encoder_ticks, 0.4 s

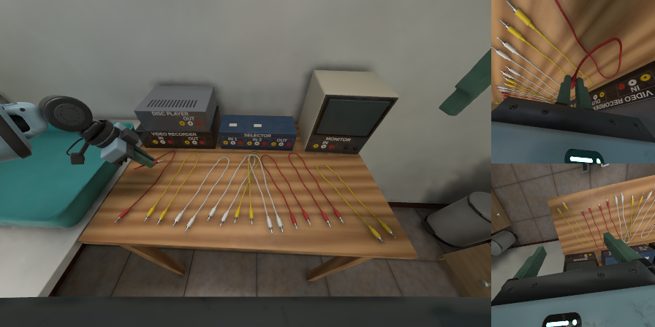R joints 162 61 -95 106 -60 115 -129, 400 -333 372, 0 0 -100, 0 100 0, 110. L joints 137 61 -117 101 110 -57 -34, 540 298 104, 17 -37 -91, 91 41 0, 10. Torso joints 382. Base. Head 0 49. Camera 201 0 482, 66 0 -75, 0 -100 0
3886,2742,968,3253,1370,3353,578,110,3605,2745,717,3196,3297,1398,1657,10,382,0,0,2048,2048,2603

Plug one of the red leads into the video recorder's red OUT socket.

3885,2743,967,3255,1369,3351,577,110,3638,2675,658,3253,3075,1483,2255,0,383,0,0,2048,2048,2603
